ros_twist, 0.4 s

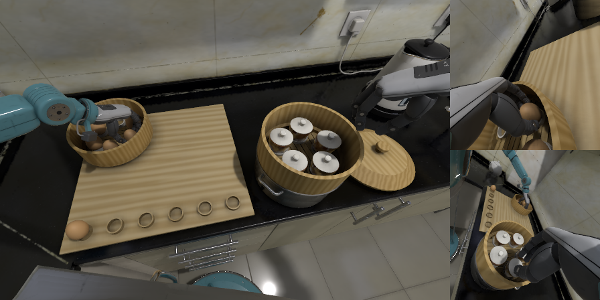R 437 -243 249, 1 0 -100, 36 93 0, 18, tips 15 30 124, 21 64 125, 4 63 125. L 513 346 57, 1 0 -100, -91 42 -1, 37, tips 16 -20 124, 21 -72 125, 4 -71 125. Base. Head 6 54. Camera 148 8 533, 58 7 -81, 11 -99 0

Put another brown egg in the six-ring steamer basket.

right_twist: {linear: {x: 0.000, y: 0.000, z: 0.000}, angular: {x: 0.00, y: 0.00, z: 0.00}}
right_gripper: {position: 0.018}
right_thumb: {thumb_x: 0.000, thumb_y: 0.000, thumb_z: 0.000}
right_index: {index_x: 0.000, index_y: 0.000, index_z: 0.000}
right_middle: {middle_x: 0.000, middle_y: 0.000, middle_z: 0.000}
left_twist: {linear: {x: -0.001, y: 0.000, z: -0.001}, angular: {x: 0.00, y: 0.00, z: 0.00}}
left_gripper: {position: 0.049}
left_thumb: {thumb_x: -0.002, thumb_y: 0.014, thumb_z: 0.000}
left_index: {index_x: 0.000, index_y: -0.017, index_z: 0.000}
left_middle: {middle_x: 0.000, middle_y: -0.013, middle_z: 0.000}
cmd_vel: {linear: {x: 0.000, y: 0.000}, angular: {z: 0.000}}
head: {pan: 0.00, tilt: 0.00}
